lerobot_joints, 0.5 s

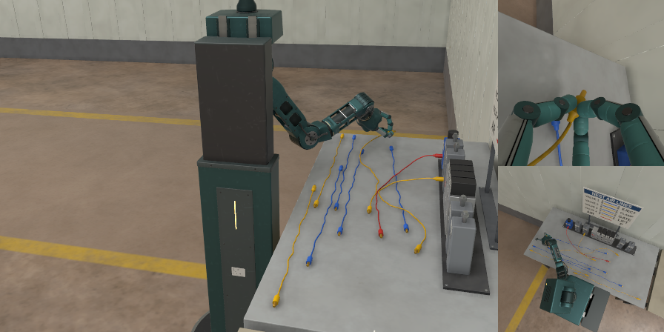R joints 47 29 84 32 -79 50, 546 -424 81, 53 -65 -55, -50 -76 42, 6, tips 0 -14 152, 3 2 146, -13 8 152. Torso joints 663. Base. Camera -1620 -495 874, 87 27 -40, 28 -96 -4
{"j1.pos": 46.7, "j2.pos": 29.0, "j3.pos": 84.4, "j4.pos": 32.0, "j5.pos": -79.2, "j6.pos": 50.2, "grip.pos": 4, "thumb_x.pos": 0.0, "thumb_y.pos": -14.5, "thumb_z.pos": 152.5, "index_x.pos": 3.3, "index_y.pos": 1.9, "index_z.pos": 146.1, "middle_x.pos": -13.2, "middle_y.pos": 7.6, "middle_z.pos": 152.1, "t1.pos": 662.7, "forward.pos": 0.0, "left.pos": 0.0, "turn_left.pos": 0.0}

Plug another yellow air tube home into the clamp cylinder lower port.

{"j1.pos": 55.6, "j2.pos": 21.0, "j3.pos": 99.6, "j4.pos": 25.8, "j5.pos": -80.4, "j6.pos": 60.9, "grip.pos": 0, "thumb_x.pos": 0.0, "thumb_y.pos": 0.9, "thumb_z.pos": 144.5, "index_x.pos": -1.5, "index_y.pos": -1.0, "index_z.pos": 143.2, "middle_x.pos": 4.9, "middle_y.pos": -4.4, "middle_z.pos": 140.1, "t1.pos": 662.7, "forward.pos": 0.0, "left.pos": 0.0, "turn_left.pos": 0.0}
